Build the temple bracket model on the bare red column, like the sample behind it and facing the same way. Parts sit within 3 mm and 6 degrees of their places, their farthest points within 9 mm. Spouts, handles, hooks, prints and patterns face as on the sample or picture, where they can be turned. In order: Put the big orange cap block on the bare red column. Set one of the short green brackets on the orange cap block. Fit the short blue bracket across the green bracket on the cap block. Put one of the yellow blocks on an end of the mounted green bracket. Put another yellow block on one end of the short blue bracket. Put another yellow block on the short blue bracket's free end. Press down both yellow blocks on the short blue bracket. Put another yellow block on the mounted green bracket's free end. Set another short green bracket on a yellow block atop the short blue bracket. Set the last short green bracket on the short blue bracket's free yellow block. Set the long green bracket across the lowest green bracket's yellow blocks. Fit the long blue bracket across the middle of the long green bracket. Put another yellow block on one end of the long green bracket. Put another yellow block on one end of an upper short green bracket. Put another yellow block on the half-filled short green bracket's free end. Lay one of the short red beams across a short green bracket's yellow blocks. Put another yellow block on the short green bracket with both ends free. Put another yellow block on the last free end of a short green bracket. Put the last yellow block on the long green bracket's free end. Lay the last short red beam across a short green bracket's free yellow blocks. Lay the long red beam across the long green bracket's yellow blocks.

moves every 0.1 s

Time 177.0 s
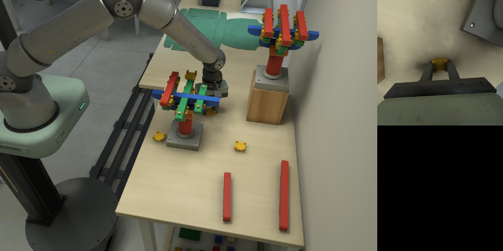C545 R519696459500600500403500477034e458577432

R506474501500500499500
R517465505501502496500
R527461508502505494500
R527457507503507493500
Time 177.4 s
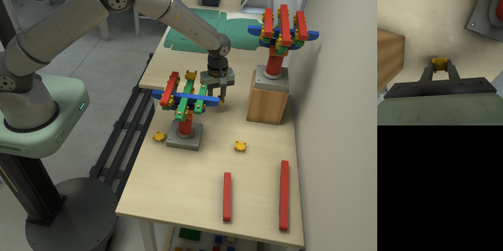C545 R525683460504600501402504479034e454571431

R523454505504508492500
R513451500503508493500
R502449495503508495500
R490451491502508497500
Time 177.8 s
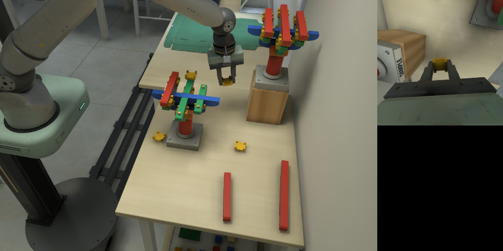C545 R532659461516599505402517493034e447562430

R482454487502508500500
R476457484501508502500
R472459481500508504500
R470463478499508506500
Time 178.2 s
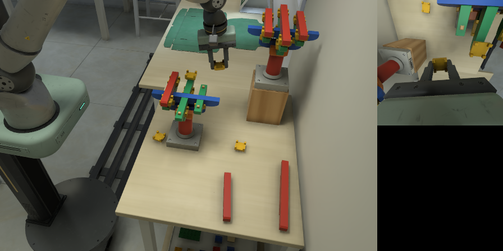C545 R522640454515599505401515506034e433549426

R471470474499508508500
R476485470498507509500
R482501469498506508500
R490516475498504506500
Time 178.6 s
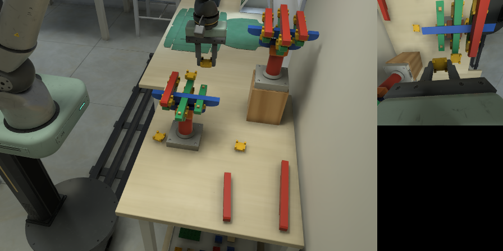C545 R512632443506600502401505515034e426544422

R496524483499502504500
R499522491499501503500
R500514497
R500507500
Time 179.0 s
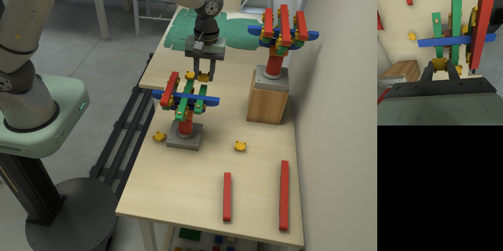C545 R511641437500600500402500518034e429546421

R500502500
hold
hold
R500508500
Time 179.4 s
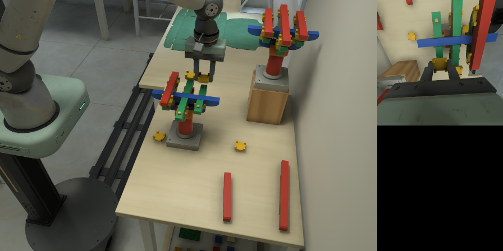C545 R511641437500600500402500518034e429546421

R500515500
R501513500500501500500
R501507500
R500503500
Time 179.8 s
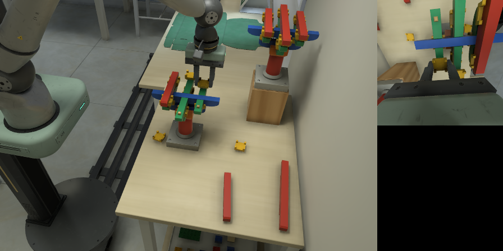C545 R511647437500600500402500519034e431547421

hold
hold
hold
R500500500500500500511
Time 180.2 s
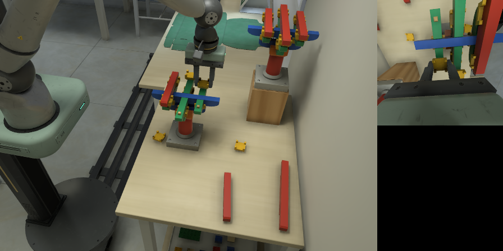C545 R511647437500600500402500519034e431547421

hold
hold
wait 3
R500487500
R501474499
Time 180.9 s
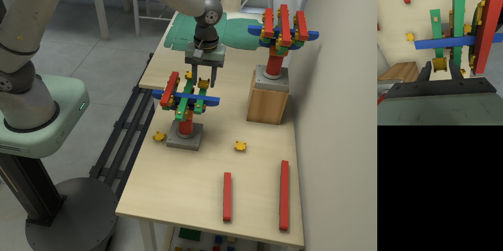C545 R511646437500600500402500519045e430547421

R507473495
R516480489e504503500
R529491481501501500500
R538501476501502500500
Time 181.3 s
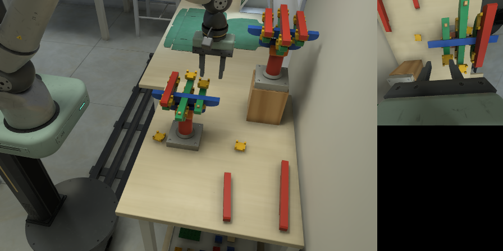C545 R518635432500600500402500520045e433549420

R539517473500502501500
R536528477500502500500
R530538482500502500500
R524545486500502500500
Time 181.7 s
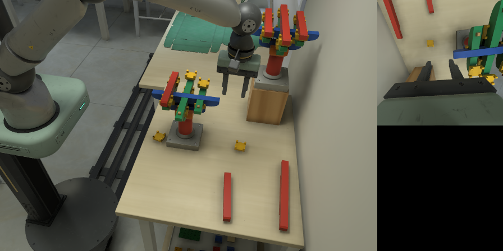C545 R534647422499600501403499523045e448563416

R519548489500503499500
R515550490
R512551491499502499500
R510549493499502499500
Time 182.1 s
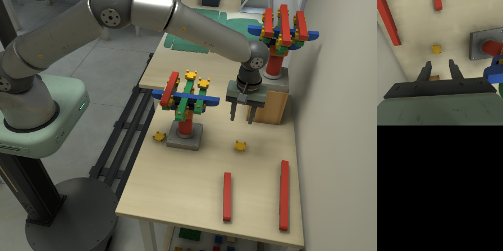C545 R541669417499600500404499526045e457576414

R506543495
R503536496500501499500
R502524498
R501514499
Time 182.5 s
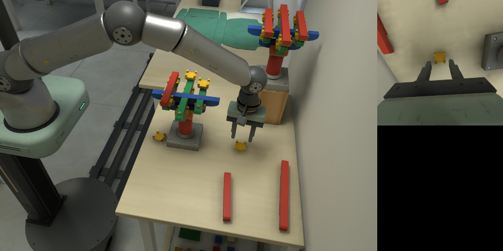C545 R543685415500600500404500528045e462585413

R500506500
hold
hold
hold
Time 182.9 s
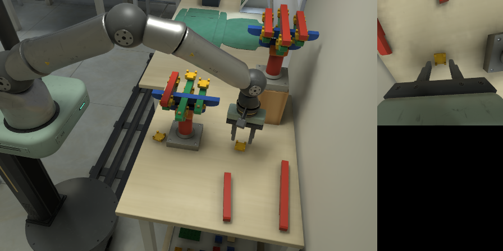C545 R543687415500600500404500528045e462586413

R500509500
R499517500
R499518500
R500514500
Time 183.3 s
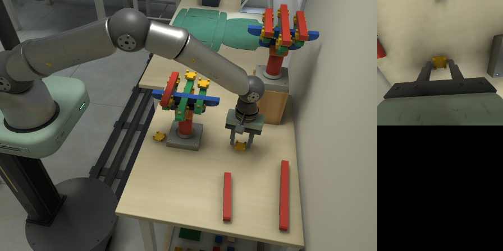C545 R543692415500600500404500528045e464589413

R501511500
R500507500
hold
R500501500
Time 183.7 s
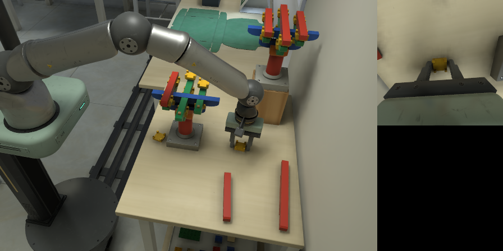C545 R543695415500600500404500528045e465591413

hold
hold
R500500500500500500460
R500500500500500500460
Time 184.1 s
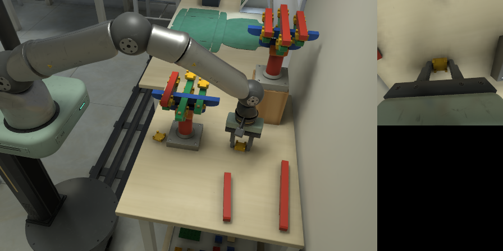C545 R543696415500600500404500528045e465591413

R500500500500500500460
R500500500500500500490
R500500500500500500490
R500500500500500500490
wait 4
R499487500
R499472500
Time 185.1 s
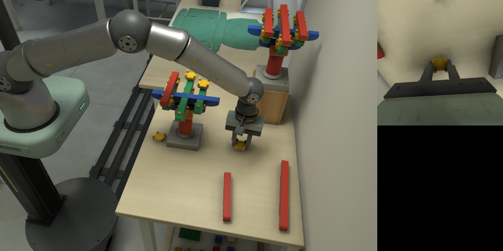C545 R543694415500600500404500528034e464590413

R498459499
R497453498
R494449498500499501500
R492450498500498501500
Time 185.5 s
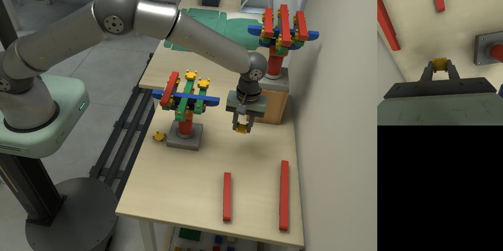C545 R541670415500600500404500527034e458578413

R489451497500498500500
R485451497500498500500
R480453498500498500500
R476457499500497501500
